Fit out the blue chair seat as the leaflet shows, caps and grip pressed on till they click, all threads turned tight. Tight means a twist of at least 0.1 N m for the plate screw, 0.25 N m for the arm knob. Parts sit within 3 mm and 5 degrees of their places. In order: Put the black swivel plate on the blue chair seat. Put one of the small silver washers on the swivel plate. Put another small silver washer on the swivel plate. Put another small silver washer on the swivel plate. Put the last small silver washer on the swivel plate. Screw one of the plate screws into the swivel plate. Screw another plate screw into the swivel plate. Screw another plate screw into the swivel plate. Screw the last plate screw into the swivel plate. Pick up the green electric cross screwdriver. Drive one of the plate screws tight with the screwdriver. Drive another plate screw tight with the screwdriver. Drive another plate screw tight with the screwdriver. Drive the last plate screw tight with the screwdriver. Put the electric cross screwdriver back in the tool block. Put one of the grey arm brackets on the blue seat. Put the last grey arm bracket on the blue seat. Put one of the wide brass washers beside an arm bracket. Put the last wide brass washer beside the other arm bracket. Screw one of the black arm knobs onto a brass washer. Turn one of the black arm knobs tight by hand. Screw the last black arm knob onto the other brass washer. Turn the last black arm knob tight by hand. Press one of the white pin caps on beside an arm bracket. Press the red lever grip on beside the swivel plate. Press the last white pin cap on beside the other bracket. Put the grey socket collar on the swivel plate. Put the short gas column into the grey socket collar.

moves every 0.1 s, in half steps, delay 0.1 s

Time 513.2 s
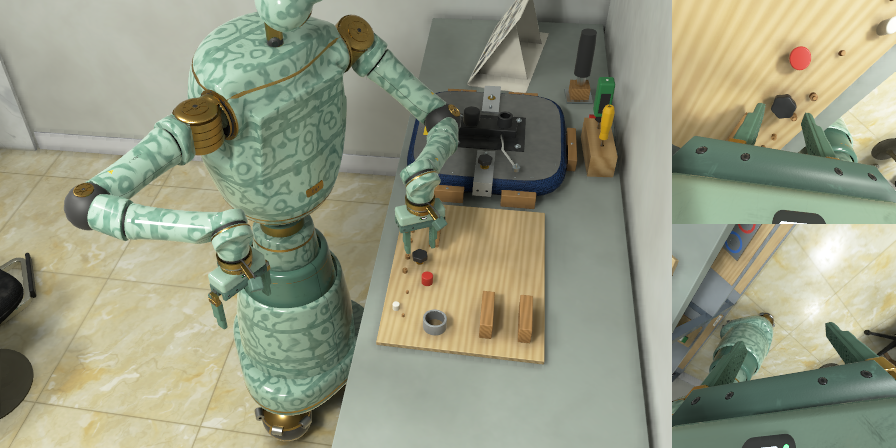C541 R437794522500600500431500428110e366735539 L532830597500600500403500476052e553782665

L500544502
L500528502
hold
hold
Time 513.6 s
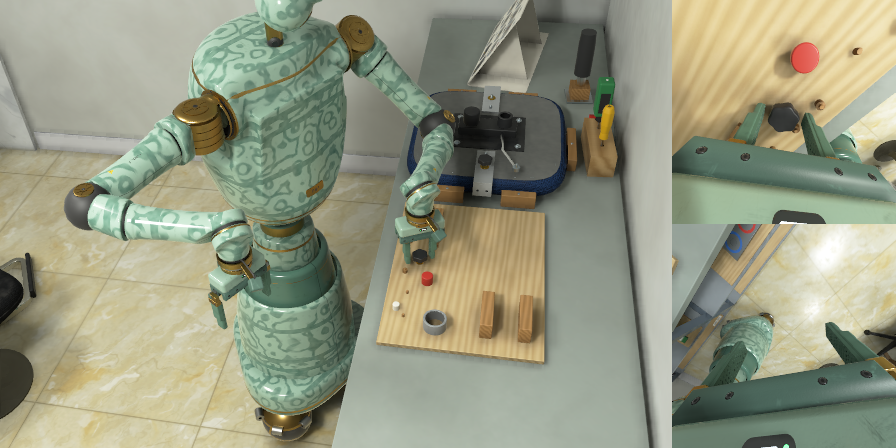C541 R437794522500600500431500428110e366735539 L532837597500600500403500476052e550786667

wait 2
L500498500500500500460
L500498500500500500460
L500500502500500500460
L500500502500500500490
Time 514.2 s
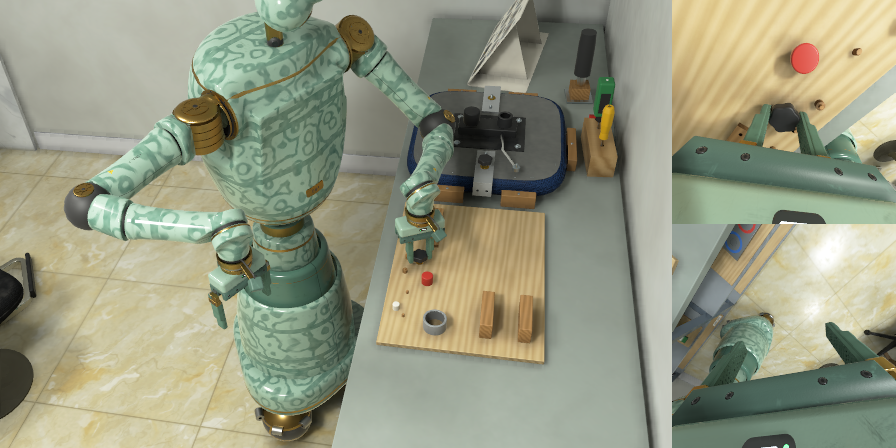C541 R437794522500600500431500428110e366735539 L532837597500600500403500476037e550786667

L500496502500500500490
L502476502500498500490
L508452508500494500500
L527432533500482502500
L548422558500468502500e552454554
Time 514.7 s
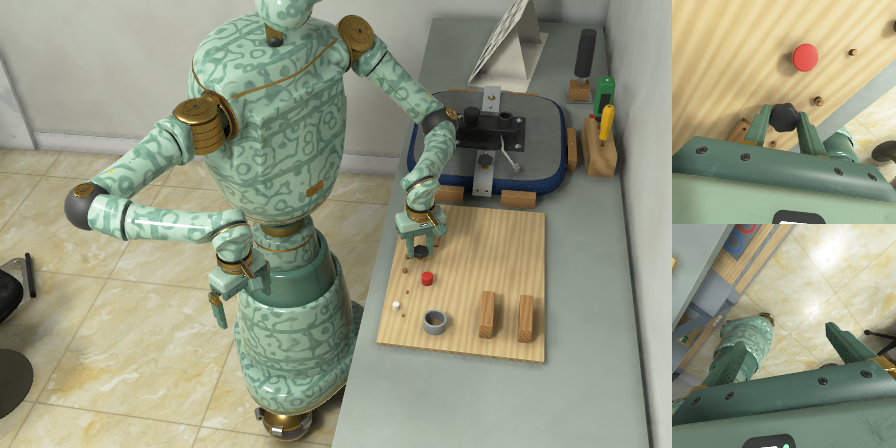C541 R437794522500600500431500428110e367735539 L533832598500600500403500475037e552784667

L567430581500456500500e553452580
L574444595500448500500e548450598
L578458605502442502500e539450614
L577466611502440502500e525448619
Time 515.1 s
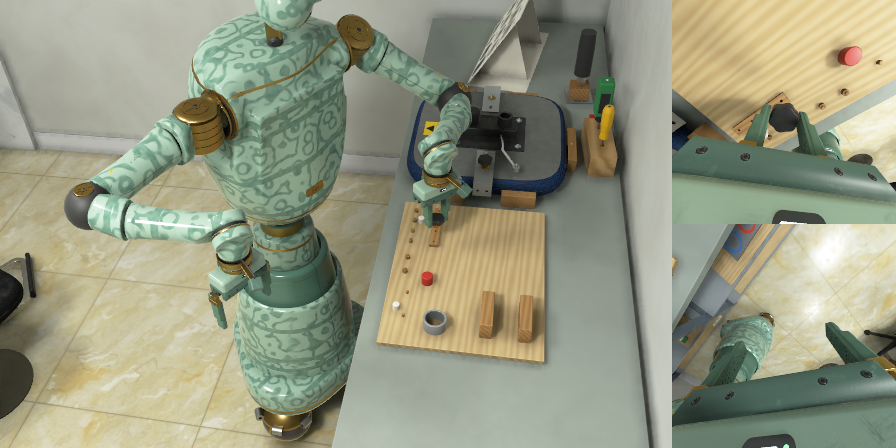C541 R437794522500600500431500428110e366735539 L548817616500600499418500443037e564772689

L577472615502438500500e513448623
L573476615500438500500
L569480617500438500500
L567480621502440500500
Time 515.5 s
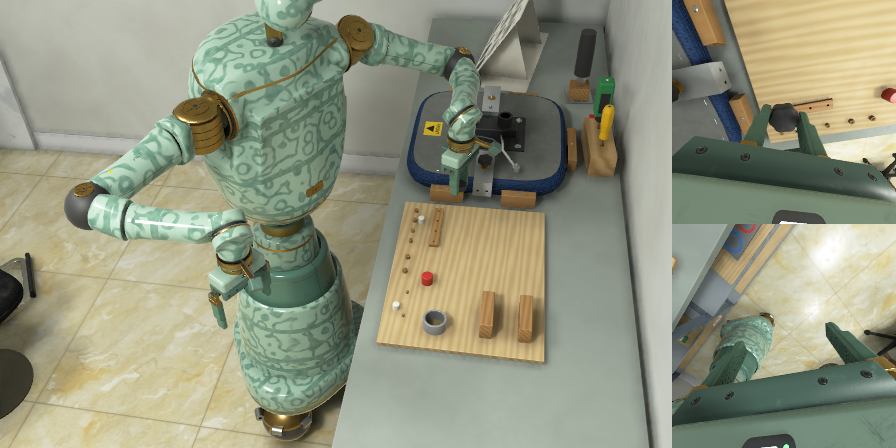C541 R437794522500600500431500428110e366735539 L564811639500600499451499413037e565760715

L563480623502440500500
L561478623500440500500
L557478622500440500500
L553478624500438500500
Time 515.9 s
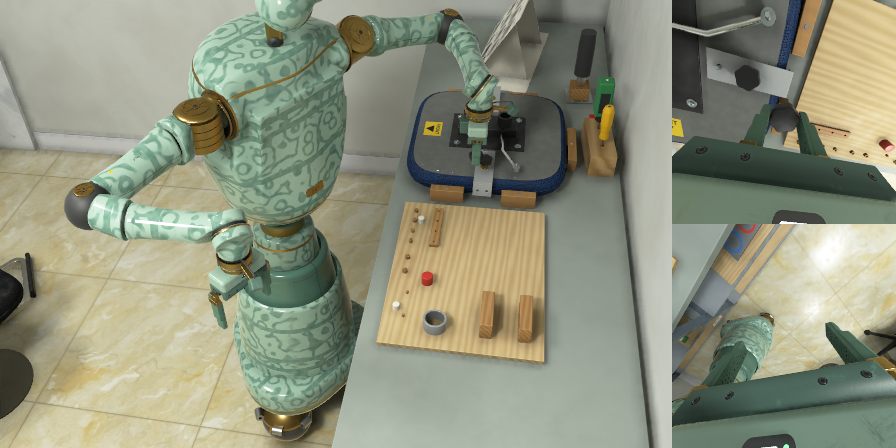C541 R437794522500600500431500428110e366735539 L577807665500600499494499400037e557742737

L549478624502440500500
L547478626502440500500
L543478628500440500500
L539478630500440498500
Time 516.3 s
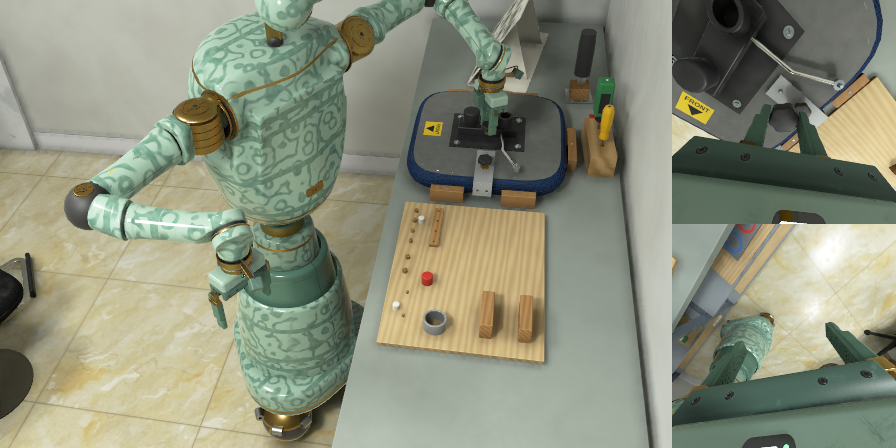C541 R437794522500600500431500428110e366735539 L586803688500600500533500405037e549727746

L535478632500440498500
L531480631500440500500e459460518
L528484633502440500500e465472515
L524490633502440500500e476480509
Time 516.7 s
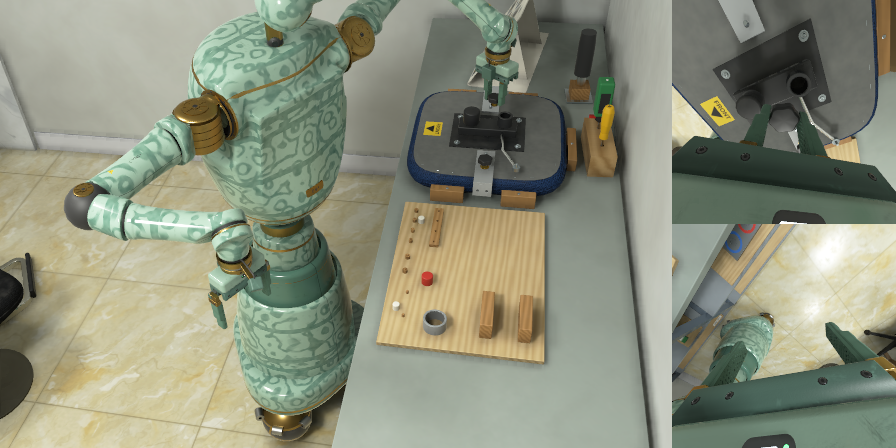C541 R437794522500600500431500428110e366735539 L595799719500600499574499433037e537712752

L520500635500440500500e484490507
L518512633500442500500e494504506
L513538621502448500500
L510562602502456500500
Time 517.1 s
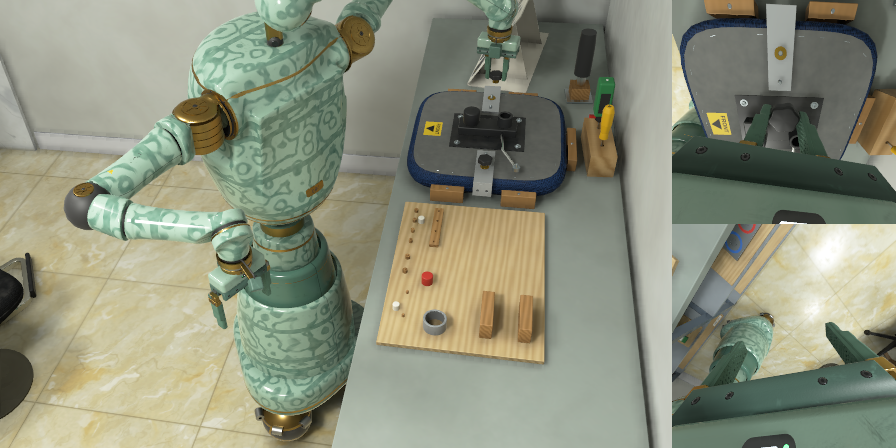C541 R437794522500600500431500428110e366735539 L599799744500600499594500466037e535711753

L505570564502470500500
L503564530502486500500
L500540508
hold
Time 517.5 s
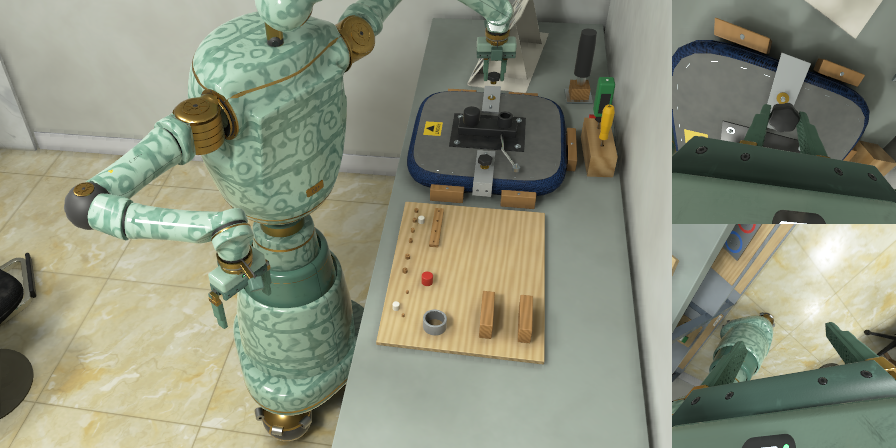C541 R437794522500600500431500428110e366735539 L601812759500600500599500489037e540719753

hold
hold
L498516498498500500500
L496532496
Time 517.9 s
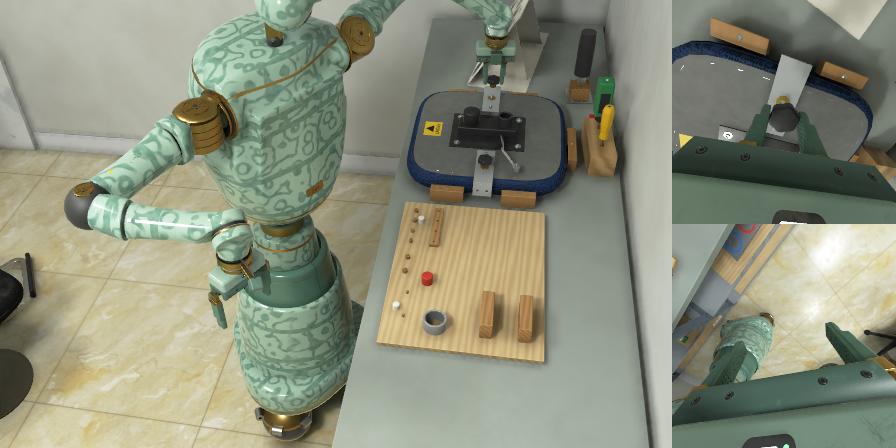C541 R437794522500600500431500428110e367735539 L601814759500600501599500489037e540720752

L498532496
L498524498
L498516500
L500512498
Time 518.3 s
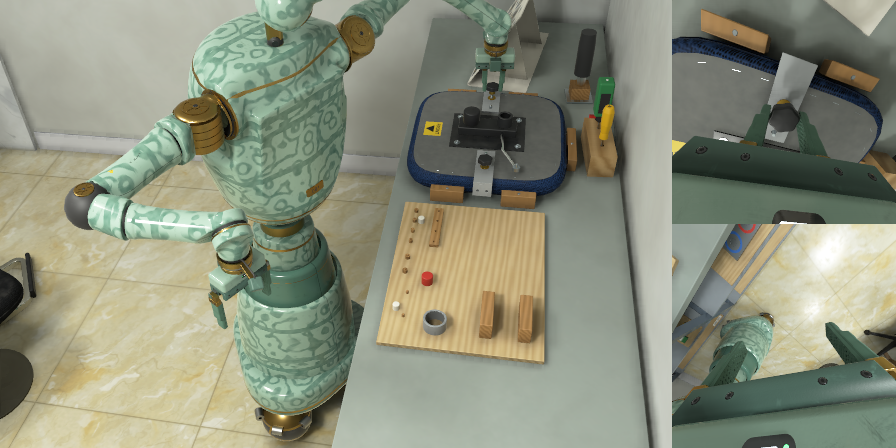C541 R437794522500600500431500428110e367735539 L600820759500600500599500489037e542722752

hold
L500502500
hold
hold
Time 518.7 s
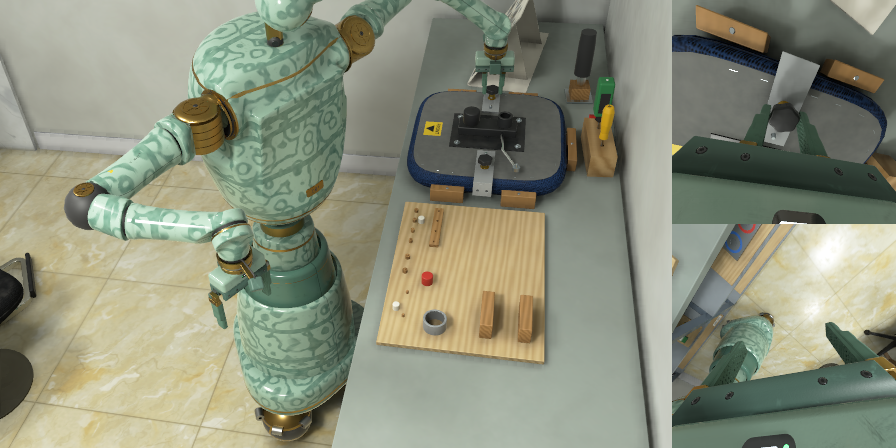C541 R437794522500600500431500428110e367735539 L600822758500600500599500489037e543723751

L498500500
L498504500
hold
hold
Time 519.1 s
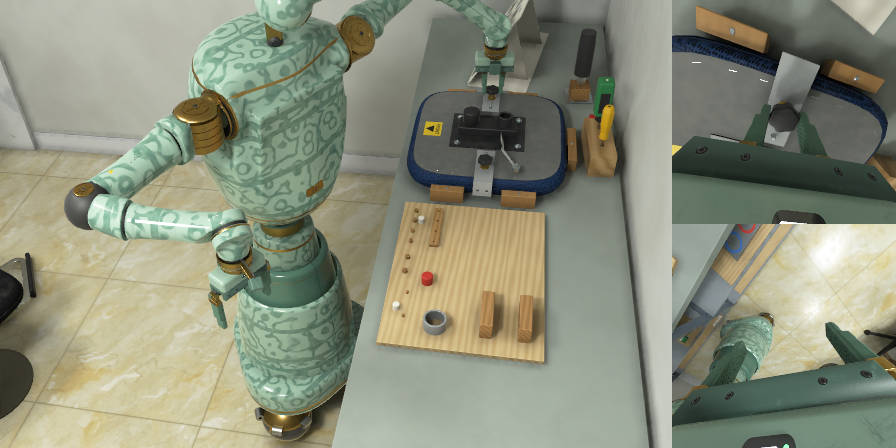C541 R437794522500600500431500428110e366735539 L600822758500600500599500489037e543724751

L500504500500548498500
L500504500500596498500
L500504500500618500500
L500504502500620500500
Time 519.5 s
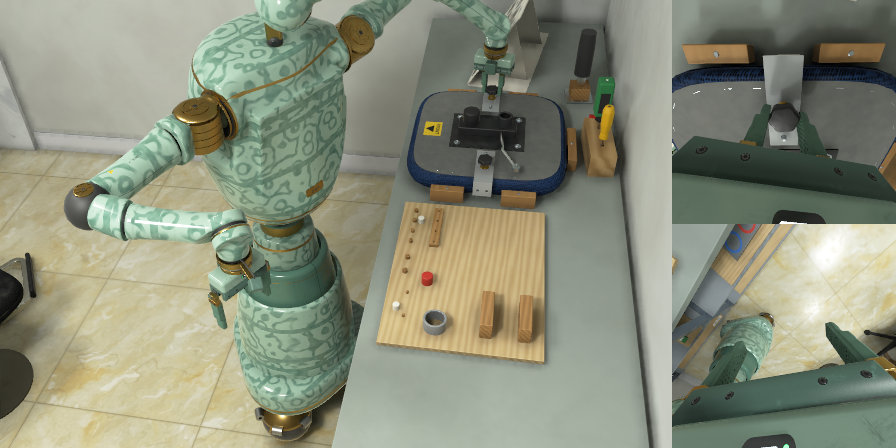C541 R437794522500600500431500428110e367735539 L600822758500600500586500448037e542724752

L500504502500620500500
L500504502502620500500
L500504502502620500500e492514508
L500504502502620500500
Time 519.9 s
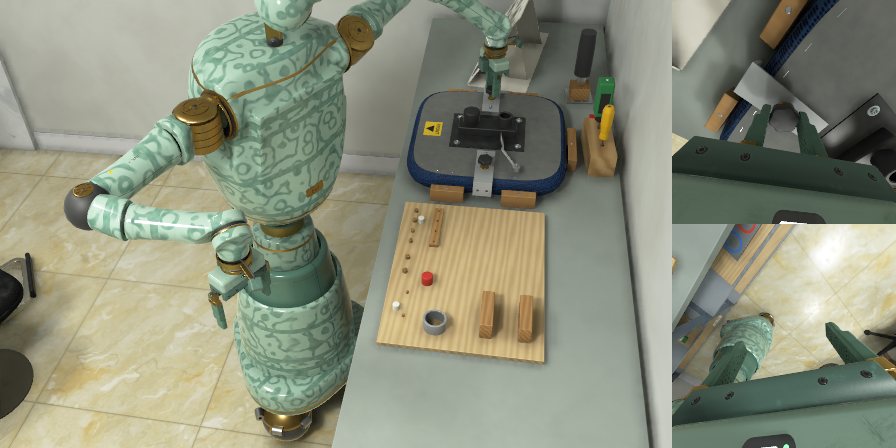C541 R437794522500600500431500428110e367735538 L600822758500600500505500400037e541726753

L500504502502620500500
L500504502502620500500
L500504502502620500500
L500504502502620500500
